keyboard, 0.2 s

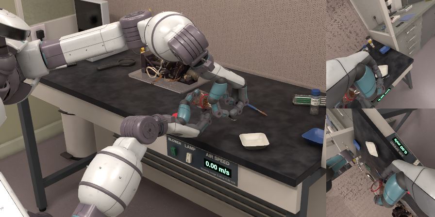R 88 621 1374, 51 -41 75, 50 86 13, 44, tips 22 23 153, 30 87 154, 5 88 154. L 157 611 1247, -1 100 -8, -88 -4 -48, 0, tips 24 -45 134, 28 -66 136, 9 -55 79. Camera 744, -2 42 91, 100 5 0

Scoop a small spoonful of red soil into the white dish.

R> x15 L> a6 w12 k2 l1
